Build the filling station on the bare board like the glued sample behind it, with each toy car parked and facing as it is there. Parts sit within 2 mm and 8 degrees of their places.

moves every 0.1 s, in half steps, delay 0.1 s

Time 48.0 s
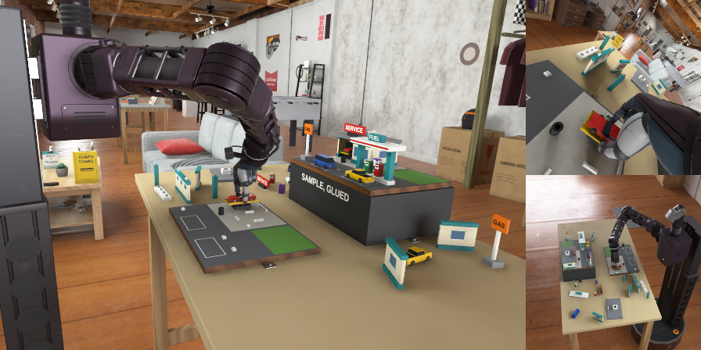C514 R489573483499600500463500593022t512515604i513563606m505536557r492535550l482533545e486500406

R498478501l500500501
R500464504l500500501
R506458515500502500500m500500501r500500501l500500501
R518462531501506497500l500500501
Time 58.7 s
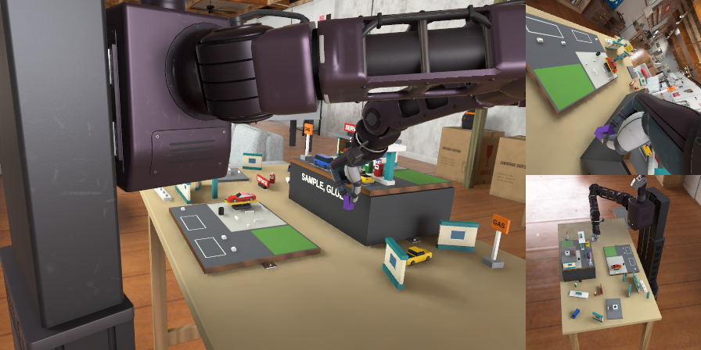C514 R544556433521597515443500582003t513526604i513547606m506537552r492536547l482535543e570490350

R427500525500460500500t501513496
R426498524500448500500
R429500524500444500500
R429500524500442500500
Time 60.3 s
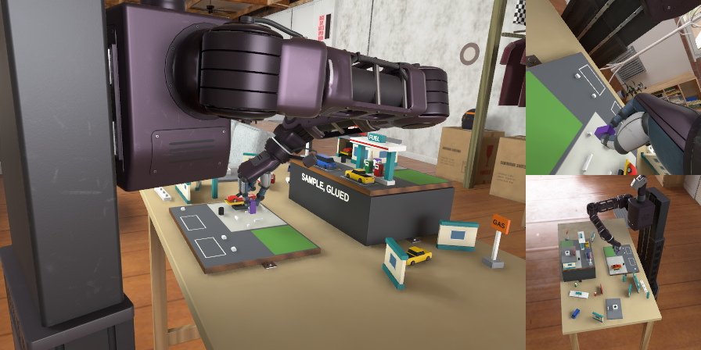C514 R495567450490597524407500462003t513526604i513547606m506537552r492536547l482535543e560505402

R497516499500498500500e496510505
R497508499e498508501
R496506500
hold
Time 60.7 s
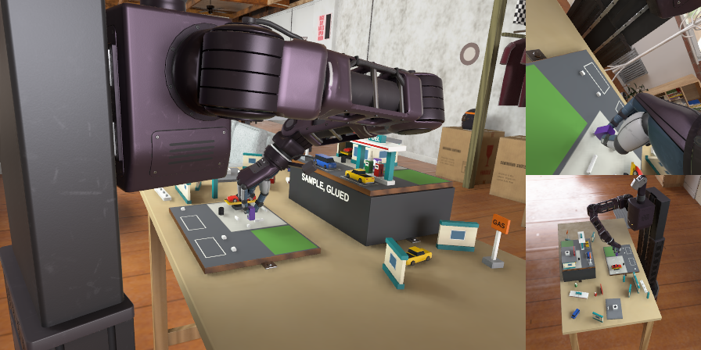C514 R495570450490597523408500461003t513526604i513547606m506537552r492536547l482535543e559508403

R498504501500498500500
hold
hold
hold
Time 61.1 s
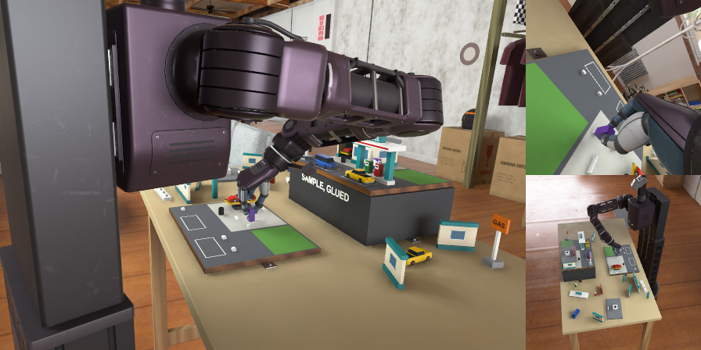C514 R495571451489597523408500460003t513526604i513547606m506537552r492536547l482535543e559509403

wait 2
R497502499500502500500
R495506499500504504500
R493508499499506507500
R496508500
R497510499
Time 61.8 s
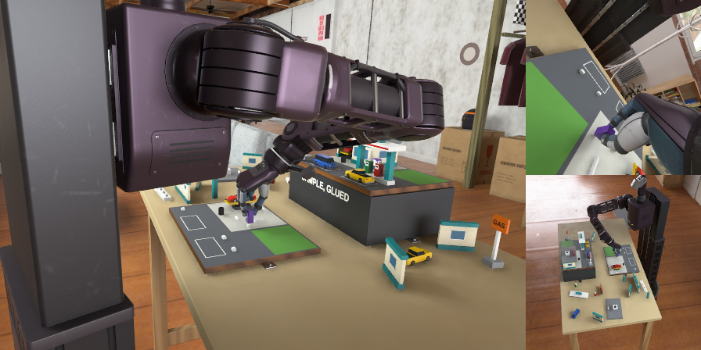C514 R494572450487596524407497462003t513526604i513547606m506537552r492536547l482535543e559510402

R497512499
R498512501
R498510501
R498508501
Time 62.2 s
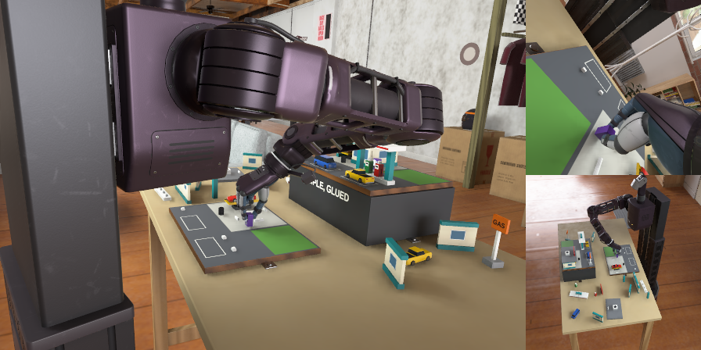C514 R494574450487596524407496462003t513526604i513547606m506537552r492536547l482535543e559512402

hold
hold
hold
hold
hold
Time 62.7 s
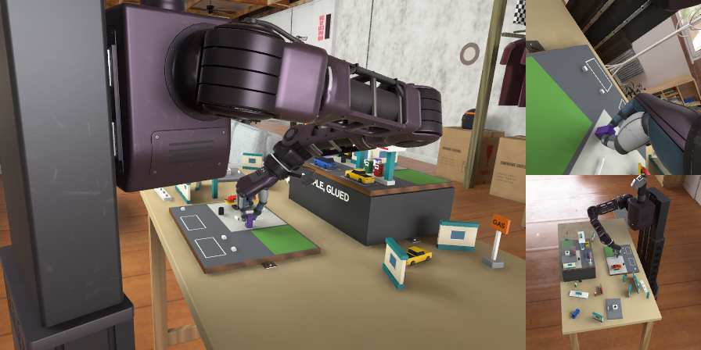C514 R494575450487596524407496462003t512526604i513547606m506537552r492536547l482535543e559513402

Rt501507499i501493498
Rt501500500i500499500
Rt500498500i500502500
Rt500496500i500504500
Rt500493500i499510499m500500502r500500501l500500501
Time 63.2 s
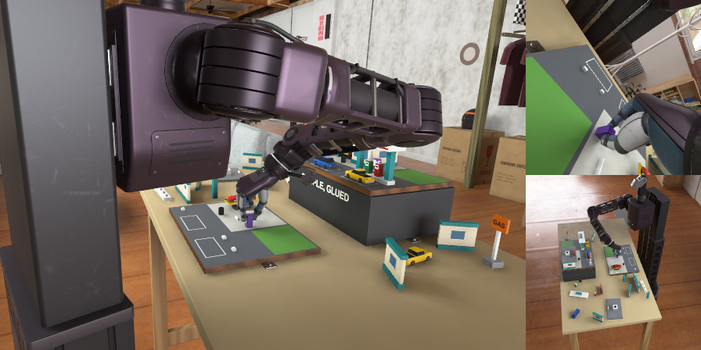C514 R494575450487596524407497462005t512525605i513548606m506537552r492536547l482535543e559513402

Ri499510499m500499506r500499505l500500503
Rt500499500i499506499m500499504r500499504l500498504
Rt500502500i500501500m500498504l500499502
R497494499m500499503r500498503l501498503
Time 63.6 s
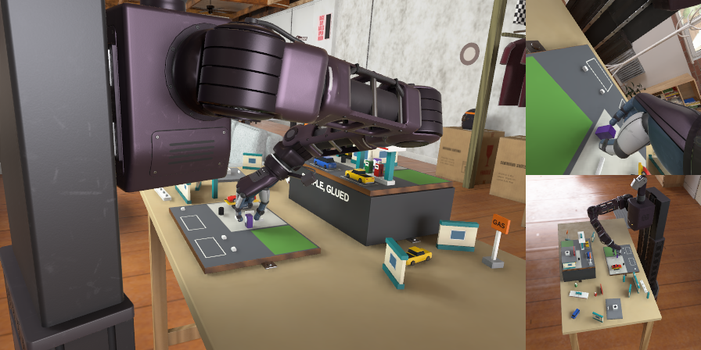C514 R494575450487596524407497463015t512519605i512558605m506536557r492535550l481534546e559513402

R497482499m500499503r500498503
R497474499
R498472501m500500502r500500502l500500502
R498480501
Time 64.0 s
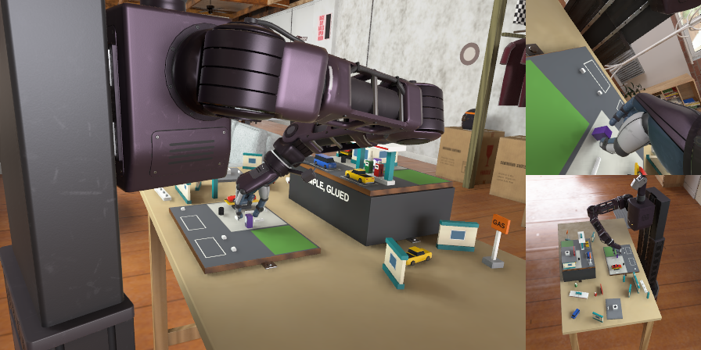C514 R494572450487596524407497463012t512522605i513557606m506535560r492533553l482532549e559511402

Rm500501501
Rr500501501
Rm500501501
hold
hold
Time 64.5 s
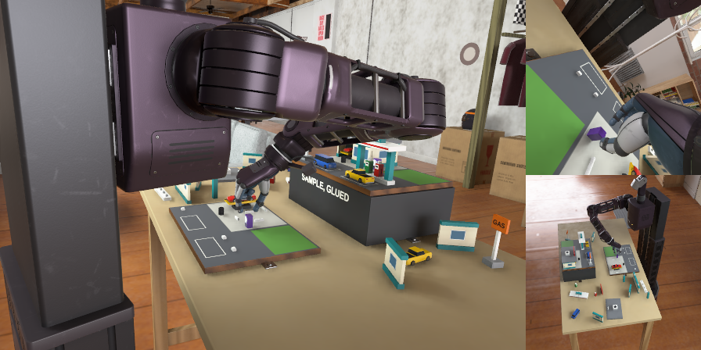C514 R494570450487596524407497463012t512522605i513557606m506536562r492534555l482533550e560510402

hold
R502476496t500498500i500501500e505476497
R510452490499502498500
R531434478496504498500
R550438462494508497500
R572448448491512496500
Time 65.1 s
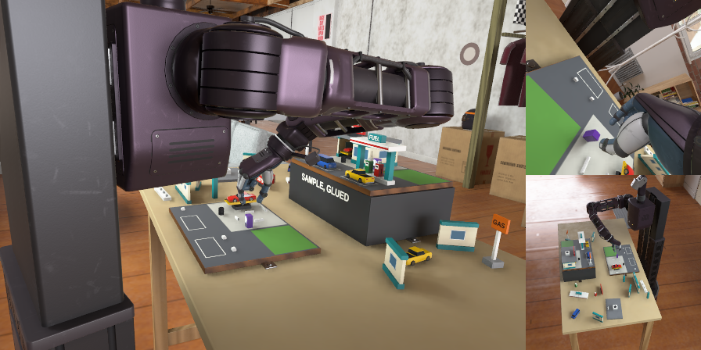C514 R497563449488597523407497464015t512520605i513558606m506536562r492534555l482533550e562504399

R586462437490516494500
R595476432488518495500
R597488431488518495500
R598494430488518495500e517478401
